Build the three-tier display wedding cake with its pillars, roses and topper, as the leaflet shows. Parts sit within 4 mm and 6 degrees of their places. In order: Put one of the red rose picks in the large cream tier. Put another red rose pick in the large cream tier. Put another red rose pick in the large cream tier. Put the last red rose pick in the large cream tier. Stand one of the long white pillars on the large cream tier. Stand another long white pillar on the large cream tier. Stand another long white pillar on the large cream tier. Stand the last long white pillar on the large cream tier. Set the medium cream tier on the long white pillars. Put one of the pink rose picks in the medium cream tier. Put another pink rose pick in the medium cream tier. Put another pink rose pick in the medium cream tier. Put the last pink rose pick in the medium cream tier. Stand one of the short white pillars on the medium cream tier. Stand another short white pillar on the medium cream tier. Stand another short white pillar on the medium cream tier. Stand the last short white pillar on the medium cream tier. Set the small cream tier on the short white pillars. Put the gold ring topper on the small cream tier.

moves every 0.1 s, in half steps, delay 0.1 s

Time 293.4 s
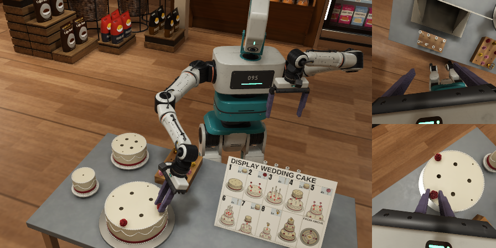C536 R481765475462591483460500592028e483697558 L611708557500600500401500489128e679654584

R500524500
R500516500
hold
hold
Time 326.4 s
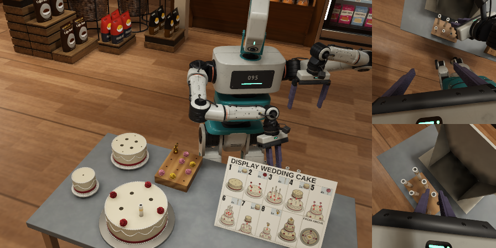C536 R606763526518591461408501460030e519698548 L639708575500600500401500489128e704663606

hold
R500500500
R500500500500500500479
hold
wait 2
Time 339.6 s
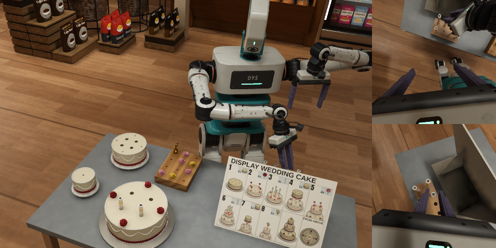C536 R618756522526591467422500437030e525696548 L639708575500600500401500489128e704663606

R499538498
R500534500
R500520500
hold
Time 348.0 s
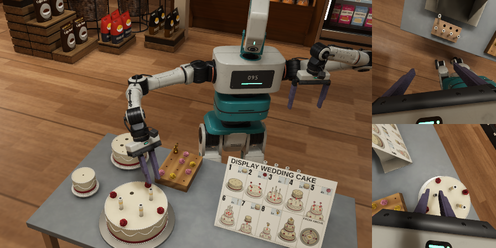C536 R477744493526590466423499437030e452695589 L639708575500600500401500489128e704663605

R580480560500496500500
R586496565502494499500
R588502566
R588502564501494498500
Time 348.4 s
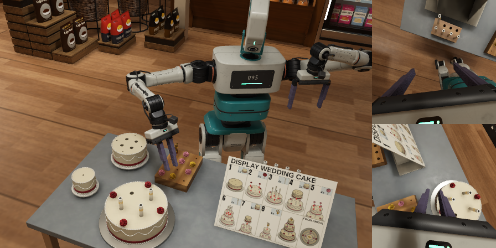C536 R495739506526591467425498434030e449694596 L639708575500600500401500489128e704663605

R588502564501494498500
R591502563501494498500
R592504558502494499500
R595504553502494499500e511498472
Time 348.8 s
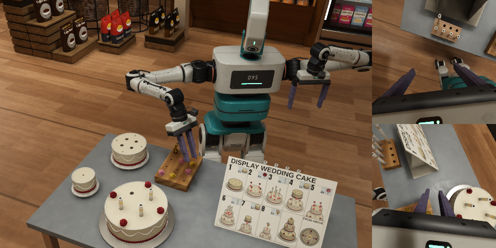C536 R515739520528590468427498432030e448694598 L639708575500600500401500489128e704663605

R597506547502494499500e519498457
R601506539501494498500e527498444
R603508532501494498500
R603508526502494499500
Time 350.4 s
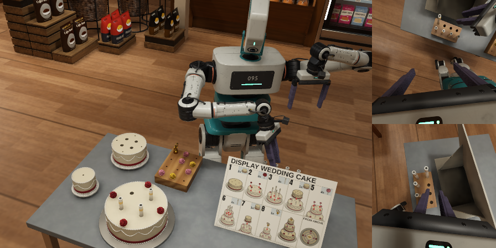C536 R607750524532591474438499422030e508697549 L639708575500600500401500489128e704663605

R601516475e592502500
R587514477499496498500
R563508481
R536504487
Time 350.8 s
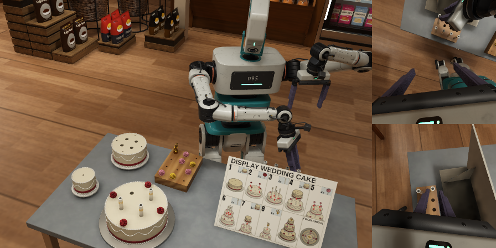C536 R627754519533591475441500420030e529698548 L639708575500600500401500489128e704664605

R513502494
hold
R499500498
hold
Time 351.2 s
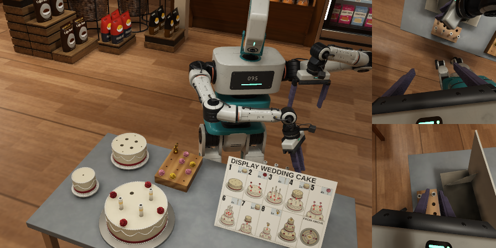C536 R630754518534591475441500420030e534698549 L639708575500600500401500489128e704664605

R499504498
R501508496
R501518496
R501532498
R500538500
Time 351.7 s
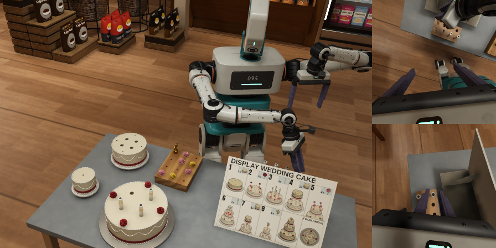C536 R630756517534591475441500419030e534699549 L639708575500600500401500489128e704664605

R500538500
R500528500
R500512500
hold
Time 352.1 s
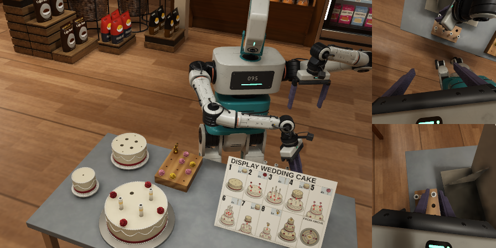C536 R630764517534591475441500420030e534703549 L639708575500600500401500489128e704664605

hold
R500500500501500498479
hold
R500500500500500500500
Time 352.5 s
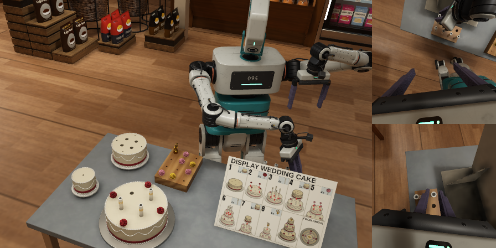C536 R630764517535590475441501420029e533704549 L639708575500600500401500489128e704664605

hold
hold
hold
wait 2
R500478500
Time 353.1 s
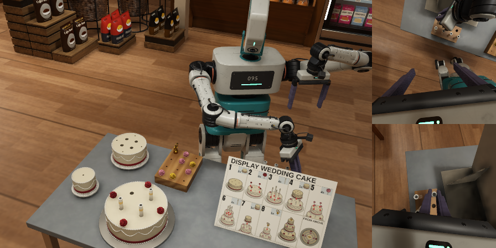C536 R630764517534591475441500420015e533704549 L639708575500600500401500489128e704664605

R498452501
R494426502e499458496
R487408504500502500500e488446495
R457420510500508500500
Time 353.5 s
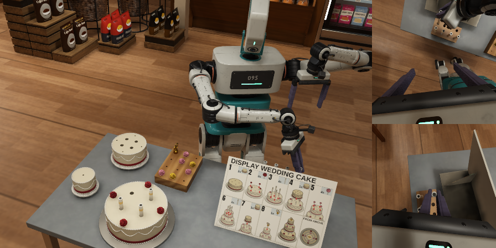C536 R629752517534590475440500420015e533699549 L639708575500600500401500489128e704663605

R426444518501514502500
R407462523500518500500
R399476525502520499500
R395482527502520501500
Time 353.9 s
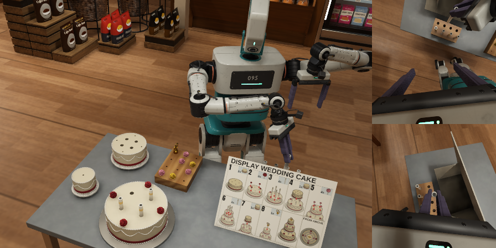C536 R613740522532590470432500427015e520692548 L639708575500600500401500489128e704663605

R395484527502520501500e418486512
R395484527501520502500e413484517
R395484527502520501500
R395484525502522501500
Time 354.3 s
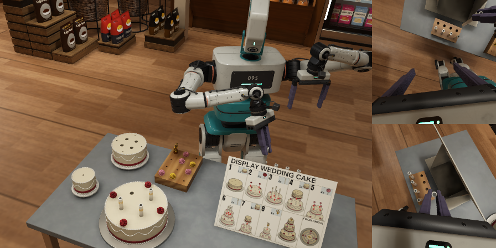C536 R590736528527590466421500438015e500689551 L639708575500600500401500489128e704663605

R394484523502522501500
R394484521501522502500
R392486517501522502500
R391486511502522501500
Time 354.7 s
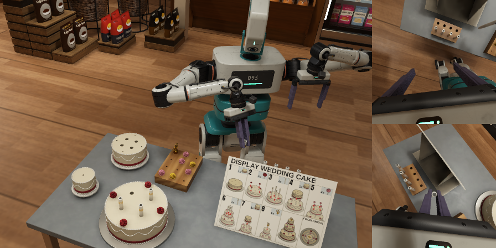C536 R567732534521590462412500452015e481689559 L639708575500600500401500489128e704663605

R389486505502522501500e419492565
R389488499501522502500
R390490495501522502500
R390490488502524501500
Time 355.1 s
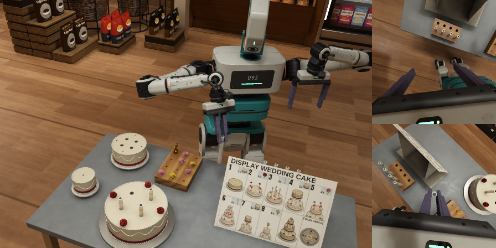C536 R542729535514590459406500467015e463688574 L639708575500600500401500489128e704663605

R392492481501524502500
R393494475501524502500
R393494469500524500500
R396494464500522500500
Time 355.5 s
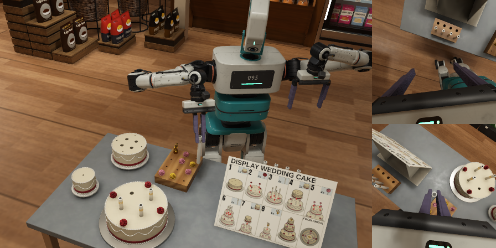C536 R518727531507591458401501485015e452690590 L639708575500600500401500489128e704663605

R398494459499522502500
R401496454499524502500
R402500450500524500500
R403500447500522500500
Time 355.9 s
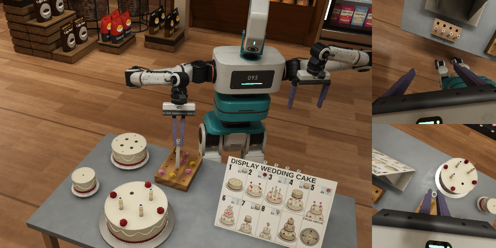C536 R495726522500591458400500502015e447691601 L639708575500600500401500489128e704663605

R405500447499522502500
R406498444499522502500
R406498444498522501500
R406500444498522501500e506496486
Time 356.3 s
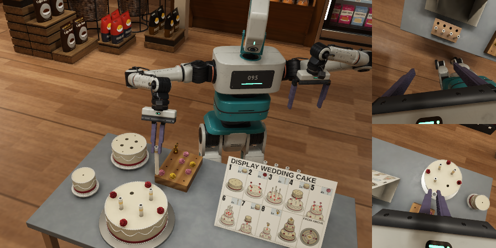C536 R474726511493591459402501518015e447692601 L639708575500600500401500489128e704663605

R409504445499522502500e509494481
R417522451499520502500
R431544458499516502500
R459550474
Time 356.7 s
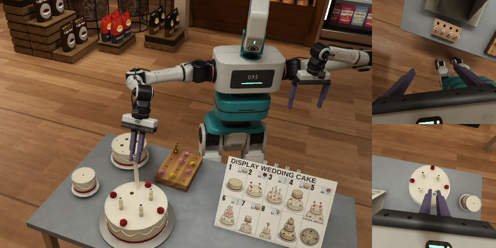C536 R454730500487591461406500533015e449691597 L639708575500600500401500489128e704663605

R487544491498502501500
R499526498
hold
hold
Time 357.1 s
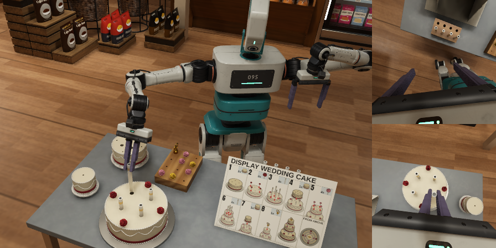C536 R450737498485591460406500535015e449693597 L639708575500600500401500489128e704663605

R502500499
hold
R502504501498502501500
R502510501
R502520499
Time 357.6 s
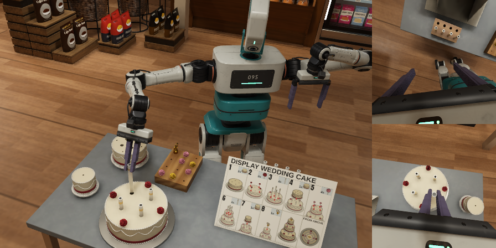C536 R451738498485590460407500536015e449693597 L639708575500600500401500489128e704663605

R502528499
R500538500
R502550499
R502564499
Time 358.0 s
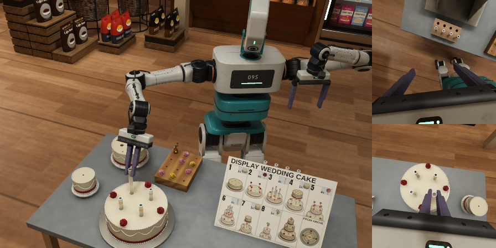C536 R451745498485590460407500536015e448694598 L639708575500600500401500489128e704663605

R502570499
R500560500
R500544500
R500530500
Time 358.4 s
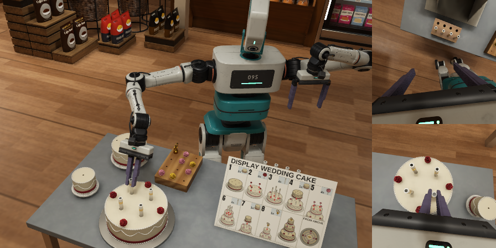C536 R451759498485590460407500536015e448696599 L639708575500600500401500489128e704663605

R502520499
hold
R500502500
hold
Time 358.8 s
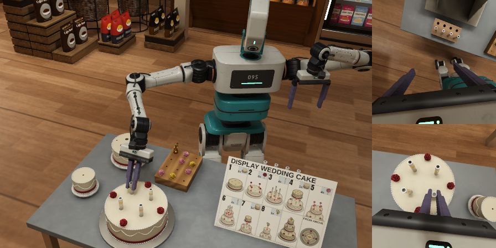C536 R451763498484590460407500536015e448697599 L639708575500600500401500489128e704663605

hold
hold
R500500500500500500515
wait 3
R500498500
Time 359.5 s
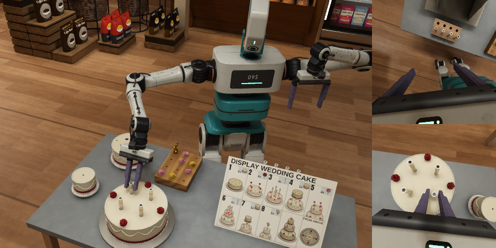C536 R451763498484590460407500536030e448697599 L639708575500600500401500489128e704663605

R500482500
R500460500
R500434500
R500420500
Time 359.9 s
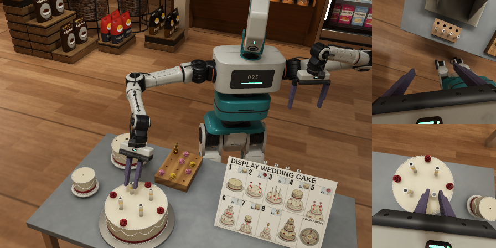C536 R451759498484590460407500536030e448697599 L639708575500600500401500489128e704663605

R500432500
R500454500
R500478500
hold
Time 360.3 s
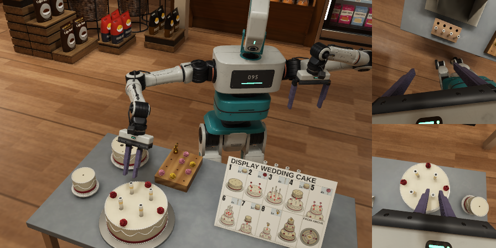C536 R451744498485590460407500536030e448695598 L639708575500600500401500489128e704663605

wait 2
R500500500
B496500502
B484500510
B469500520
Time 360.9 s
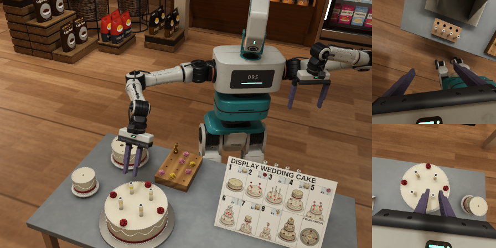C536 R451744498485590460407500536030e448695598 L639708576500600500401500489128e704663606

R501494504 B456499529
B448498534
B445498536
R500502500 L500500500 B449498534
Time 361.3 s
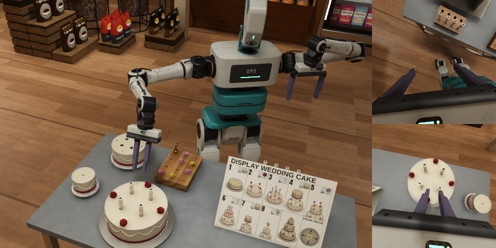C536 R461743506488590459404500528030e450695605 L642708599500600500402500481128e704663634

B458499528
B471499519
R497504497 B487500509
R497504497 L498500494 B492500495
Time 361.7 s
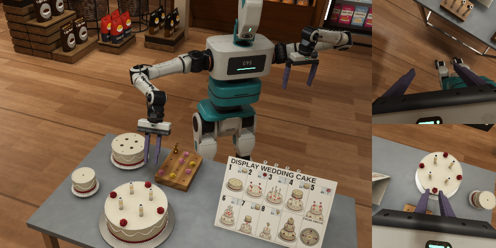C536 R471743515491590458402500520030e451695613 L643708624500600500404500473128e702663664

B484500478
R497498503 B469501461
B455502448
R496496507 L497498505 B446503440
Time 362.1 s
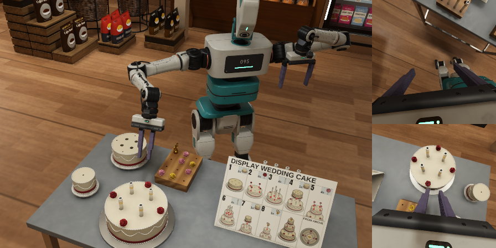C536 R459744528489591459403499526030e445695628 L637708626500600501402500478128e699663663

B444503437
B446503438
B452503445
B463502456
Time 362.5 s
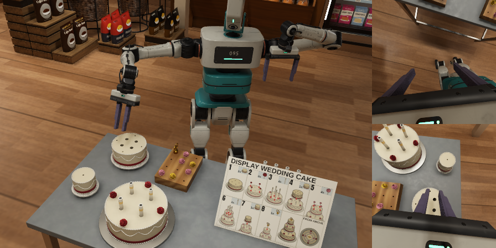C536 R427743577481590461410500543030e433695677 L621708639500600500400500497128e688663663

B476501472
R502502493 B491500488
R504502493 L503502495 B506500492
R502502493 B519500484
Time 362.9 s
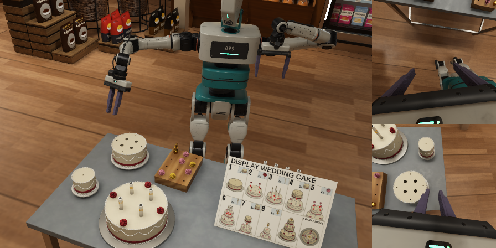C536 R415743603478590463414501552030e430695702 L614708646500600500400500507128e684663664

R499504496 L499502496 B530499471
R496504501 B539498459
B548498450
R498502501 B555497443
